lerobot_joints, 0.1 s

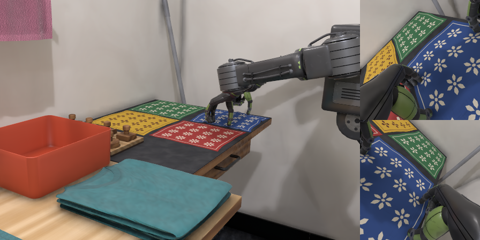R joints 77 59 -96 92 61 -40 37, 559 -300 775, 0 1 -100, 98 19 0, 40, tips 15 9 124, 15 84 125, 6 44 74, -10 40 66, -21 39 60. L joints 74 1 -93 75 -141 73 -100, 542 -93 776, -1 0 -100, -100 5 1, 61, tips 15 -9 124, 21 -85 125, 4 -85 125, -12 -85 122, -28 -87 109. Torso joints 344. Base. Camera -176 1244 1201, 55 -79 -27, -82 -57 2
{"right_j1.pos": 77.1, "right_j2.pos": 58.5, "right_j3.pos": -96.2, "right_j4.pos": 92.1, "right_j5.pos": 60.8, "right_j6.pos": -40.4, "right_j7.pos": 36.7, "right_grip.pos": 42, "right_thumb_x.pos": 15.0, "right_thumb_y.pos": 8.8, "right_thumb_z.pos": 124.3, "right_index_x.pos": 15.4, "right_index_y.pos": 84.1, "right_index_z.pos": 125.2, "right_middle_x.pos": 5.8, "right_middle_y.pos": 43.6, "right_middle_z.pos": 74.4, "right_ring_x.pos": -9.9, "right_ring_y.pos": 40.5, "right_ring_z.pos": 66.1, "right_little_x.pos": -21.0, "right_little_y.pos": 39.0, "right_little_z.pos": 59.5, "left_j1.pos": 74.2, "left_j2.pos": 1.1, "left_j3.pos": -93.1, "left_j4.pos": 75.0, "left_j5.pos": -140.8, "left_j6.pos": 73.4, "left_j7.pos": -99.8, "left_grip.pos": 63, "left_thumb_x.pos": 14.6, "left_thumb_y.pos": -8.8, "left_thumb_z.pos": 124.4, "left_index_x.pos": 20.7, "left_index_y.pos": -84.7, "left_index_z.pos": 125.3, "left_middle_x.pos": 3.9, "left_middle_y.pos": -84.7, "left_middle_z.pos": 125.0, "left_ring_x.pos": -12.3, "left_ring_y.pos": -84.5, "left_ring_z.pos": 121.8, "left_little_x.pos": -27.9, "left_little_y.pos": -86.6, "left_little_z.pos": 109.2, "t1.pos": 343.9, "forward.pos": 0.0, "left.pos": 0.0, "turn_left.pos": 0.0}

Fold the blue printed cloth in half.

{"right_j1.pos": 76.1, "right_j2.pos": 57.9, "right_j3.pos": -96.2, "right_j4.pos": 91.1, "right_j5.pos": 60.2, "right_j6.pos": -39.5, "right_j7.pos": 36.9, "right_grip.pos": 41, "right_thumb_x.pos": 15.1, "right_thumb_y.pos": 8.7, "right_thumb_z.pos": 124.3, "right_index_x.pos": 15.4, "right_index_y.pos": 84.0, "right_index_z.pos": 125.1, "right_middle_x.pos": 5.8, "right_middle_y.pos": 43.7, "right_middle_z.pos": 74.4, "right_ring_x.pos": -10.0, "right_ring_y.pos": 40.7, "right_ring_z.pos": 66.1, "right_little_x.pos": -20.8, "right_little_y.pos": 39.0, "right_little_z.pos": 59.5, "left_j1.pos": 73.5, "left_j2.pos": 0.8, "left_j3.pos": -93.6, "left_j4.pos": 73.9, "left_j5.pos": -141.3, "left_j6.pos": 72.5, "left_j7.pos": -99.8, "left_grip.pos": 64, "left_thumb_x.pos": 14.7, "left_thumb_y.pos": -8.7, "left_thumb_z.pos": 124.4, "left_index_x.pos": 20.7, "left_index_y.pos": -84.8, "left_index_z.pos": 125.3, "left_middle_x.pos": 3.9, "left_middle_y.pos": -84.6, "left_middle_z.pos": 125.0, "left_ring_x.pos": -12.2, "left_ring_y.pos": -84.7, "left_ring_z.pos": 121.8, "left_little_x.pos": -27.8, "left_little_y.pos": -86.5, "left_little_z.pos": 109.2, "t1.pos": 343.8, "forward.pos": 0.0, "left.pos": 0.0, "turn_left.pos": 0.0}
